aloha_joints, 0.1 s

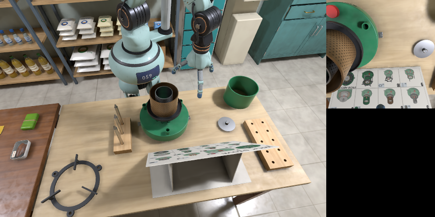R joints -14 14 124 -3 39 -18, 376 88 252, 0 -1 -100, 83 55 -1, 142, tips 0 -98 136, 85 49 136, -85 49 136. Torso joints 317. Base. Camera 778 -304 766, -52 30 -80, 51 86 -1
[-0.239, 0.238, 2.156, -0.050, 0.681, -0.308, 1.00, 0.000, -0.098, 0.136, 0.085, 0.049, 0.136, -0.085, 0.049, 0.136, 0.317, 0.000, 0.000, 0.000]

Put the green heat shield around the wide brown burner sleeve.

[-0.347, 0.315, 2.092, -0.048, 0.665, -0.202, 1.00, 0.000, -0.098, 0.136, 0.085, 0.049, 0.136, -0.086, 0.049, 0.136, 0.317, 0.000, 0.000, 0.000]
